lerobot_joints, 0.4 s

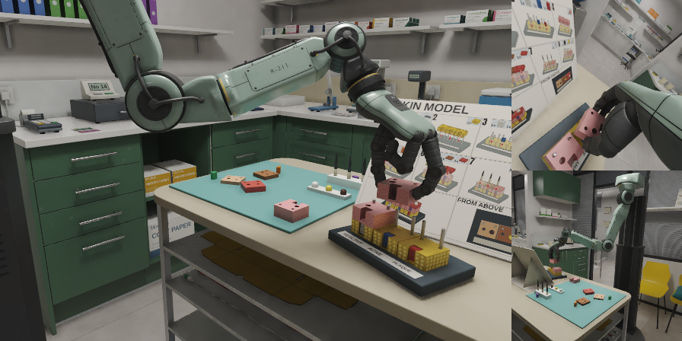R joints 42 13 99 -28 -87 46, 438 -432 143, 1 0 -100, -5 -100 0, 53, tips 20 20 148, 31 91 150, 8 91 150, -13 51 67. Torso joints 813. Base. Camera -218 -681 347, 71 65 -27, 67 -74 1
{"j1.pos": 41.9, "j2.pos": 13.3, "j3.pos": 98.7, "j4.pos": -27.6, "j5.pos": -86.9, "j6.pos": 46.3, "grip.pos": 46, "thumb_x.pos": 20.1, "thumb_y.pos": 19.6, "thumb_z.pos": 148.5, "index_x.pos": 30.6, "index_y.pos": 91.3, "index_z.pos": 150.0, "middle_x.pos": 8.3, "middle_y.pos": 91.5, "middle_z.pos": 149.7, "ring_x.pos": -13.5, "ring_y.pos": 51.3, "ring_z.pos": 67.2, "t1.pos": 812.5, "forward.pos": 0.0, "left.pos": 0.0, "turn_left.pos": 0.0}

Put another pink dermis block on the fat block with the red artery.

{"j1.pos": 45.4, "j2.pos": 19.1, "j3.pos": 88.7, "j4.pos": -32.4, "j5.pos": -88.5, "j6.pos": 57.9, "grip.pos": 33, "thumb_x.pos": 20.7, "thumb_y.pos": 39.6, "thumb_z.pos": 145.3, "index_x.pos": 29.7, "index_y.pos": 81.9, "index_z.pos": 148.7, "middle_x.pos": 8.1, "middle_y.pos": 82.0, "middle_z.pos": 147.6, "ring_x.pos": -13.4, "ring_y.pos": 51.3, "ring_z.pos": 67.1, "t1.pos": 812.6, "forward.pos": 0.0, "left.pos": 0.0, "turn_left.pos": 0.0}
